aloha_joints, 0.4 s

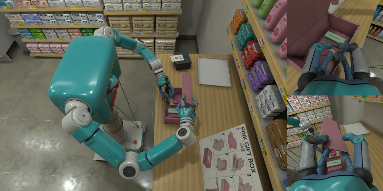R joints 44 32 -20 87 -71 64 -90, 526 -80 1103, 9 98 -20, 55 -21 -80, 49, tips 0 -31 123, 32 0 123, 0 32 123, -32 0 123. L joints 31 37 -44 118 -136 48 -39, 443 37 959, 45 -74 -51, -42 -68 61, 20, tips 0 17 124, 17 0 123, 0 -17 123, -15 0 122. Torso joints 493. Base. Camera 381 -563 1891, -9 54 -84, 99 9 -5
[0.543, 0.640, -0.762, 2.063, -2.366, 0.836, -0.679, 0.16, 0.000, 0.017, 0.124, 0.017, 0.000, 0.123, 0.000, -0.017, 0.123, -0.015, 0.000, 0.122, 0.765, 0.563, -0.354, 1.513, -1.239, 1.110, -1.570, 0.39, 0.000, -0.031, 0.123, 0.032, 0.000, 0.123, 0.000, 0.032, 0.123, -0.032, 0.000, 0.123, 0.493, 0.000, 0.000, 0.000]

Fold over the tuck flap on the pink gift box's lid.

[0.534, 0.634, -0.776, 2.041, -2.381, 0.829, -0.692, 0.16, 0.000, 0.017, 0.124, 0.016, 0.000, 0.123, 0.000, -0.017, 0.124, -0.050, 0.000, 0.127, 0.715, 0.518, -0.299, 1.542, -1.302, 1.151, -2.092, 0.40, 0.000, -0.032, 0.123, 0.032, 0.000, 0.123, 0.000, 0.031, 0.124, -0.032, 0.000, 0.123, 0.491, 0.000, 0.000, 0.000]
